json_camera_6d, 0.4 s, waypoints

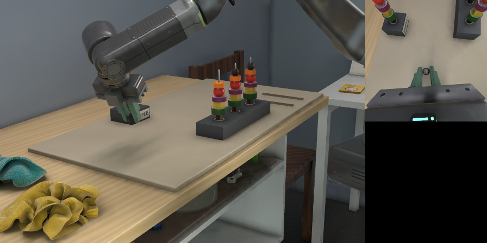R -122 -13 1245, 20 68 71, 93 10 -36, 18. Base. Camera 461, -3 -95 -31
{"arm": {"position": [-0.122, -0.013, 1.245], "rotation": [0.311, -0.731, 0.607, 0.928, 0.096, -0.360], "gripper": 0.018}, "base": [0.000, 0.000, 0.000]}

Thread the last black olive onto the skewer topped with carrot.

{"arm": {"position": [-0.047, -0.080, 1.259], "rotation": [0.310, -0.733, 0.605, 0.927, 0.094, -0.362], "gripper": 0.017}, "base": [0.000, 0.000, 0.000]}
